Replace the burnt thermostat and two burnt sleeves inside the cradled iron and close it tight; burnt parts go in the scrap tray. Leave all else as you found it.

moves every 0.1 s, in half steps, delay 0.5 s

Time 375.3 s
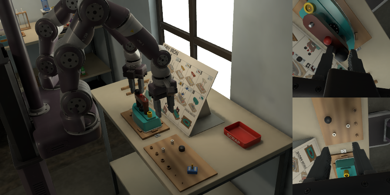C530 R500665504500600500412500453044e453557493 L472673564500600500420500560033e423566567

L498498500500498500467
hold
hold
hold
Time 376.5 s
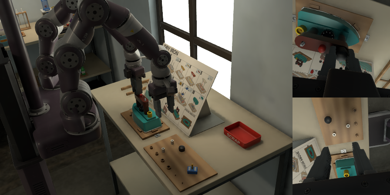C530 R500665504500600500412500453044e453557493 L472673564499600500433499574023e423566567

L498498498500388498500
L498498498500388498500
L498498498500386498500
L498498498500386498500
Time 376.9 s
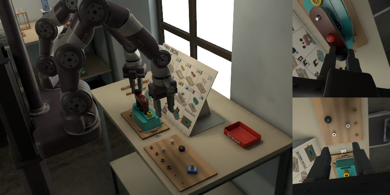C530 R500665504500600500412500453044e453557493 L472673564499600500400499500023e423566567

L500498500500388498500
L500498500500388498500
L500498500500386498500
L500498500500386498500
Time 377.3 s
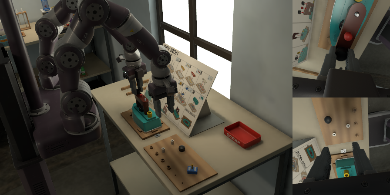C530 R500665504500600500412500453044e453557493 L472673564499600500434500425023e423566567

L500498500500386498500
L498498500500388498500
L498498500500388498500
L498498500500386498500
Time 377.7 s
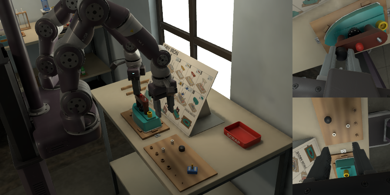C530 R500665504500600500411500453044e453557493 L472673564499600500512500401023e423566567

L498498500500386498500
L498498500500386498500
L498498500500386498500
L498498500500386498500
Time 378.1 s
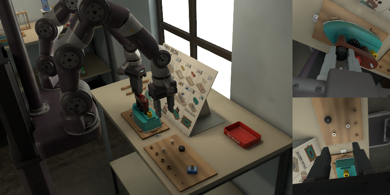C530 R500665504500600500412500453044e453557493 L472673564499600500582501443023e423566567

L498498500500388498500
L498498500500388498500
L498498500500394498500
L498498500500434498500
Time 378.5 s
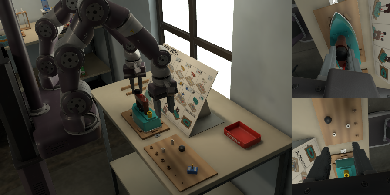C530 R500665504500600500412500453044e453557493 L472673564499600500597501525023e423566567

L496498501500476500500
hold
hold
hold
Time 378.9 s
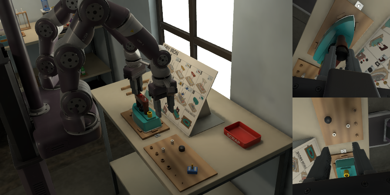C530 R500665504500600500412500453044e453557493 L472673564499600500547501588023e423566567

hold
L496498501502514500510
L496498501502534500500
L498498500500568500500
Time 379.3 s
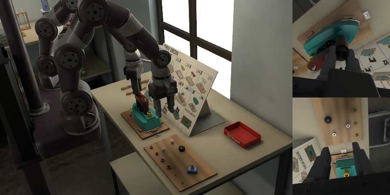C530 R500665504500600500412500453044e453557493 L472673564499600500528501596023e423566567

L498500500500602500500
L498500500500616500500
L498498500500620500500
L498498500500620500500
L498498500500620500500
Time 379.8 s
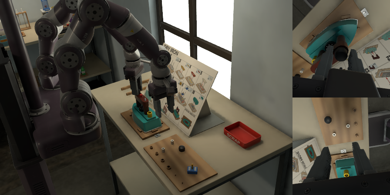C530 R500665504500600500412500453044e453557493 L472673564499600500553500585033e423566567

L498498500500620500500
L498498500500620500500
L498498500502620500500
L496498501502620500500
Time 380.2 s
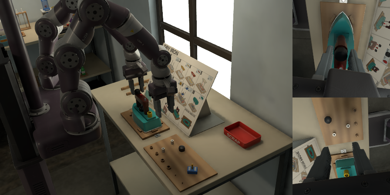C530 R500665504500600500412500453044e453557493 L472673564500600500599500513033e423566567

L496498501500620500500
L498498500500618500500
L498500500500618500500
L498500500502620500500
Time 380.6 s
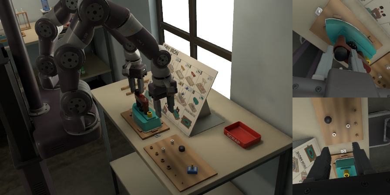C530 R500665504500600500412500453044e453557493 L472673564500600500572500431033e423566567

L496498501502620500500
L496498501502620502500
L498498500500620502500
L498498500500620500500
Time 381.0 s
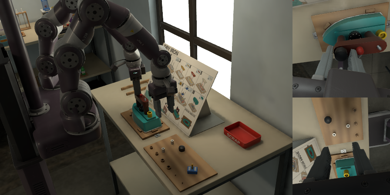C530 R500665504500600500412500453044e453557493 L472673564500600500491500400033e423566567

L498498500500620498500
L498498500500620500500
L498498500502620500500
L498498500502620500500
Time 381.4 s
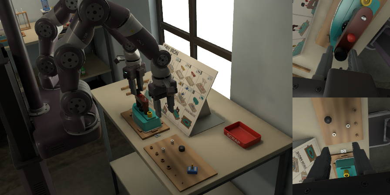C530 R500665504500600500412500453044e453557493 L472673564499600500417499445033e423566567

L498498500500620500500
L498498500500612500500
L498498500500570500500
hold
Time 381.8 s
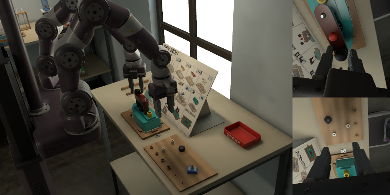C530 R500665504500600500412500453044e453557493 L472673564499600500405499531033e423566567

hold
hold
L496500501500500498467
hold
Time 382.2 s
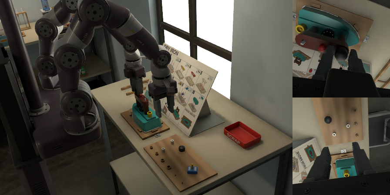C530 R500665504500600500412500453044e453557493 L472673564499600500451499587033e423566567

hold
hold
L496498501500474500500
L496498501500430500500
L496498501500398500500
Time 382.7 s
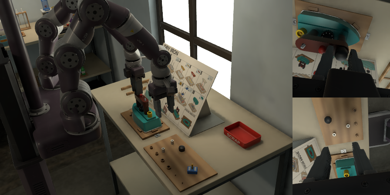C530 R500665504500600500412500453044e453557493 L472673564500600500453500588023e423566567

L496498501500388500500
L496498501498386500500
L496498501498386500500
L498498500500388500500
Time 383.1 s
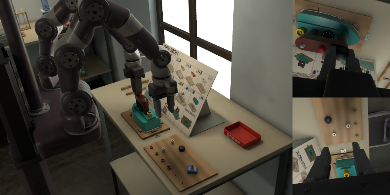C530 R500665504500600500412500453044e453558493 L472673564500600500440500580023e423566567

L498498500500388500500
L498498500500386498500
L498498500500386498500
L498498500500388498500
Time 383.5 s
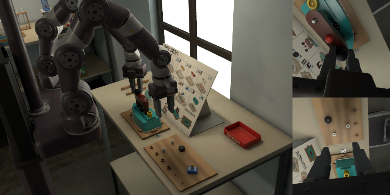C530 R500665504500600500412500453044e453557493 L472673564500600500400500510023e423566567

L498498500500388498500
L498498500500386498500
L498498500500386498500
L498498500500386498500
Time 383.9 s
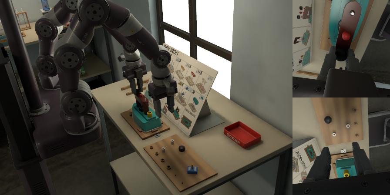C530 R500665504500600500412500453044e453557493 L472673564499600500427500432023e423566567

L498498500500388498500
L498498500500388498500
L498498500500386498500
L498498500500386498500
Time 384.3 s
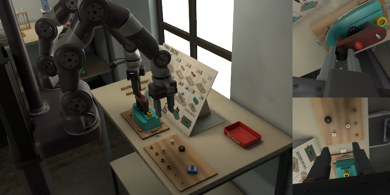C530 R500665504500600500412500453044e453557493 L472673564499600500502500400023e423566567

L498498500500388498500
L498498500500388498500
L498498500500386498500
L498498500500386498500
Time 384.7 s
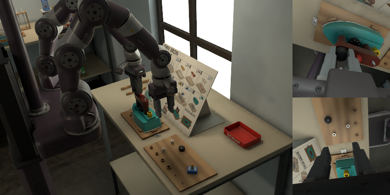C530 R500665504500600500412500453044e453557493 L472673564499600500576501435023e423566567

L496498501500386498500
L496498501500388498500
L496498501500388498500
L496498501500412498500
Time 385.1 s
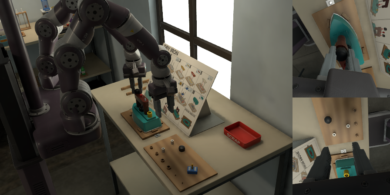C530 R500665504500600500412500453044e453557493 L472673564499600500599501514023e423566567

L496498501500456500500
hold
hold
L496498501502514500510
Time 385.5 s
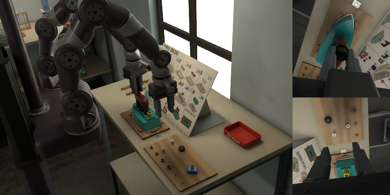C530 R500665504500600500412500453044e453557493 L472673564499600500555501583023e423566567

L496498501502534500509
L496498501500566500500
L496498501500596500500
L496498501502612500500
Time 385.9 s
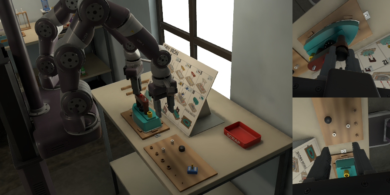C530 R500665504500600500412500453044e453557493 L472673564499600500528500596023e423566567

L498498500502614500500
L498498500500612500500
L498498500500614500500
L498498500500614500500
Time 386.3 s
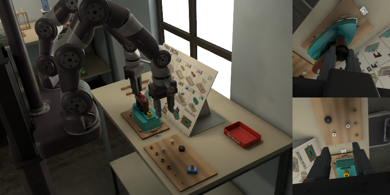C530 R500665504500600500412500453044e453557493 L472673564500600500560501580025e423566567

L498500500500614500500
L498500500500612500500
L498498500502612500500
L498498500502614500500
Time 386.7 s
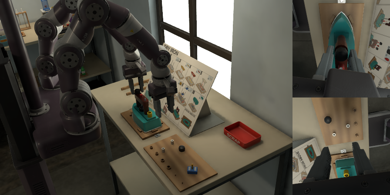C530 R500665504500600500412500453044e453557493 L472673564500600500600500509032e423566567

L498498500500614500500
L496498501500612502500
L496498501502612500500
L498498500502614500500
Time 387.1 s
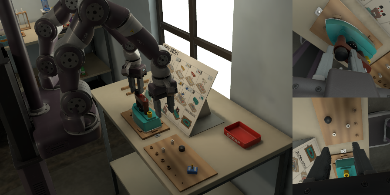C530 R500665504500600500412500453044e453557493 L472673564500600500572500431032e423566567

L498498500500614500500
L498498500500612500500
L498500500502604500500
L498500500502566500500
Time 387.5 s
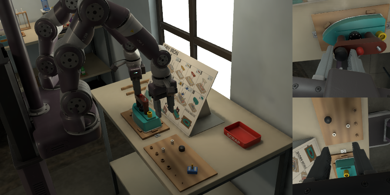C530 R500665504500600500412500453044e453557493 L472673564499600500496500400032e423566567

L498498500500524500500
hold
hold
L496498501500500500468
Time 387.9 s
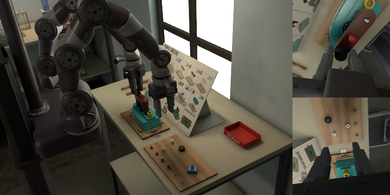C530 R500665504500600500412500453044e453557493 L472673564500600500423500436032e423566567

hold
hold
hold
L498498500500492500500
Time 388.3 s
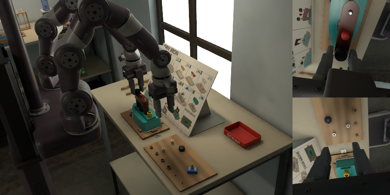C530 R500665504500600500412500453044e453557493 L472673564500600500412500452032e423566567

L498498500500454500500
L498498500500414500500
L498498500500394500500
L498498500500390498500
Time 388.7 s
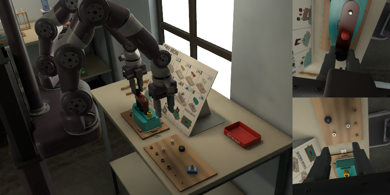C530 R500665504500600500412500453044e453557493 L472673564500600500412500453024e423566567

L498498500500390498500
L498498500498390500500
L498498500500390498500
L498498500500390498500
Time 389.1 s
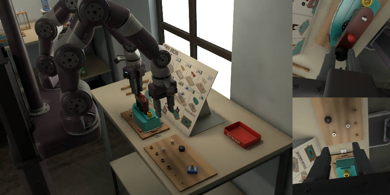C530 R500665504500600500412500453044e453557493 L472673564499600500449500414024e423566567

L498498500498390498500
L498498500498390498500
L498498500500390498500
L498498500500390498500
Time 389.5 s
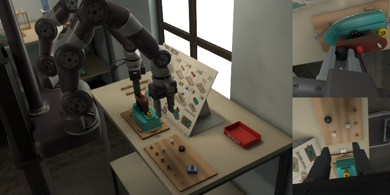C530 R500665504500600500412500453044e453557493 L472673564499600501528501404024e423566567

L498498500498390498500
L498498500500390498500
L498496500500388498500
L498494500500396498500
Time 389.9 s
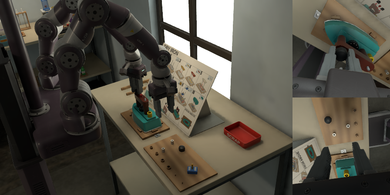C530 R500665504500600500412500453044e453557493 L472673564499600501589501455024e423566567

L498494500500436498500
L498494500500476498500
L496496501
hold
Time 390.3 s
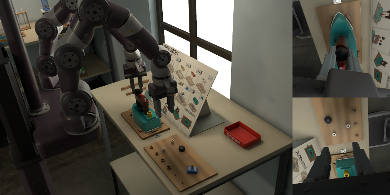C530 R500665504500600500412500453044e453558493 L472673564499600500594501535024e423566567

hold
hold
R496498503 L498496500
R491498511 L496484503500502500500
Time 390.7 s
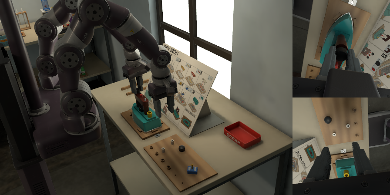C530 R500665504500600500412500453044e453557493 L472672564500600500579501561024e422566567

R483496527 L495472505500506500500
R473494552 L486478518500520500500
R462492574 L479498535500536500500
R458492587 L469528555502552500500
R456494591 L465552565502564500500
R454496591 L463570570502568500500
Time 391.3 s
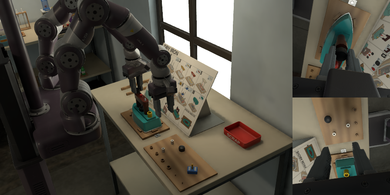C530 R500665506500600500411500453044e452557494 L472670564499600500580501560024e421564567

R454498591502500502500 L463578570502570500500
R454498593e497506521 L463580568502570500500e538534543
R456500591e495512539 L463582566502566500500
R459508584 L466580559502560500500
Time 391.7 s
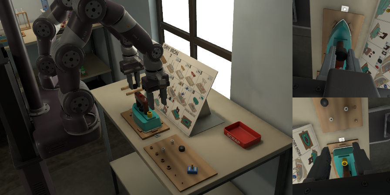C530 R492664521500600499411500453044e449557499 L467672573500600500595500532024e420565572

R464514574 L471574551502552500500
R474516548 L478558533502534500500
R485516524 L488538516502518500500
L495518505
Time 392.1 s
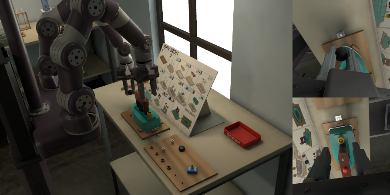C530 R483664541500600499411500454044e446558507 L459689587500600500598500481024e428572581

R498502500 L498504500500502500500
hold
hold
hold
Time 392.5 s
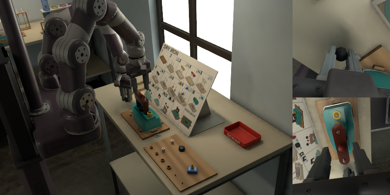C530 R477667554500600499411500454044e447561515 L454704597500600500587500451024e433581589

hold
L499498496
hold
hold
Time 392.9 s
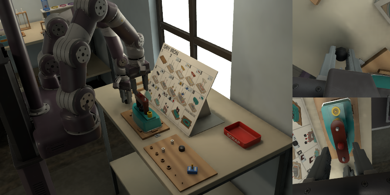C530 R476668555500600500411500453044e447561515 L454705597500600500586500450024e433581589

hold
R498510498 L500508498
R498522498 L500518498
R500536498 L500516498
R500544498 L498510498
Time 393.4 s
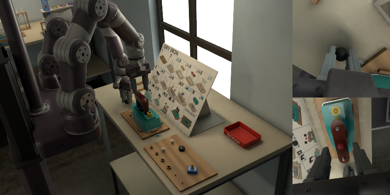C530 R476668555500600500411500453044e447561515 L454705597500600500586500450024e433581589

R500538498 L498504498
R500522498
R498510498
hold
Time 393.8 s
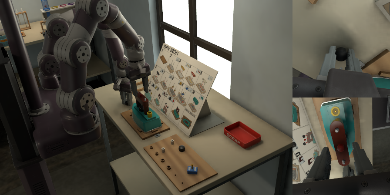C530 R476673555500600500411500453044e449563517 L454708597499600500586500450024e435584589

hold
hold
L500498498
hold
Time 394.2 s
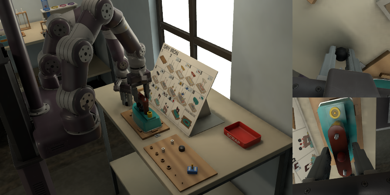C530 R476679555500600500411500453044e451566520 L454708597500600500586500450024e435584589

hold
L498498500
R498500498500500500460 L498498500500500500534
R500500498500500500460
R500498498500500500462
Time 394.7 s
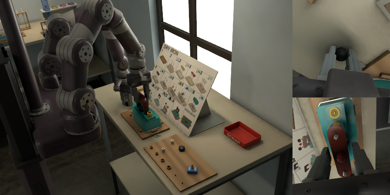C530 R476679555500600500411500453044e451566520 L454708597499600500586500450024e435584589

hold
hold
R498488498 L498494498
R498472498 L498486498
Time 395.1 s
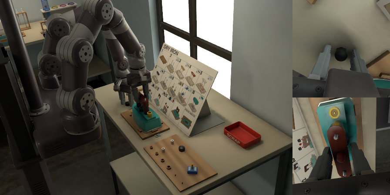C530 R476679555500600500412500453028e451566520 L454708597499600500586500450058e435584590

R498454498 L497468496502502500500
R498442498 L499450494502506500500
R498436498 L505436489500516500500
R498434498 L508428483500530500500
R502438498 L513426474500546500500
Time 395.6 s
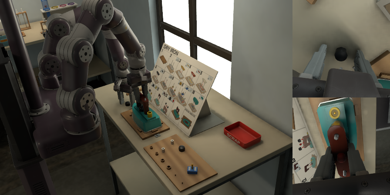C530 R477677555500600500411500453028e450565519 L454707597499600500586500450058e434583589

R505444493 L517428465500558500500
R518462481 L519432459500568502500
R535480465 L520436457500574502500
R550500453 L522442455498576502500
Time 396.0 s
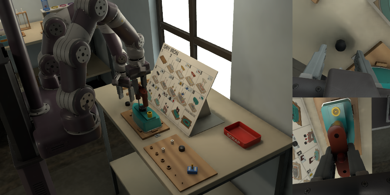C530 R476665555500600500411500453028e445560513 L455696595500600500582500442058e427573585

R557514444 L524446454498576502500
R562524439 L524450452500578500500
R564530437 L523456450500578500500
R566536436 L525464448500576500500
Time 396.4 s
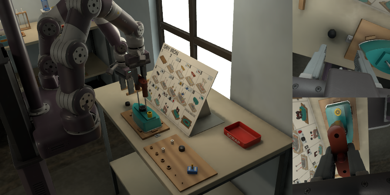C530 R479655552500600500411500454028e444557508 L459681588500600501549501413058e420565578

R568540436 L527472444500574500500
R568542434 L528482442498574502500
R569544432 L530492439498572502500
R568546434 L527508446500564500500
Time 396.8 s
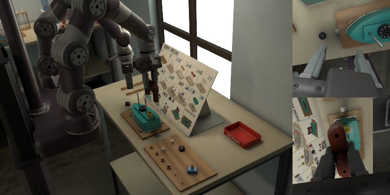C530 R492659540499600500411499454028e451559505 L464670578500600501493501400058e417561573

R566550434 L522524453500554498500
R564554437497500496500 L517542463498542498500
R562558439 L512558472498532500500
R555562448 L508562483500520500500
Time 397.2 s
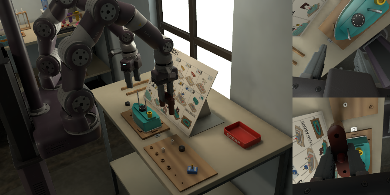C530 R507667527499600500411499454028e463564503 L470665566499600500441500419058e419562567

R547564457 L501556492500510498500
R528554472 L498540498
R512538486 L496524501
R501520496 L496512501500500500500
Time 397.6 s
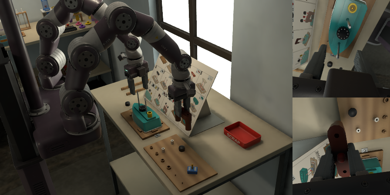C530 R521679513499600500411499454028e476573499 L475672557499600500415500447058e427567563

hold
hold
hold
hold
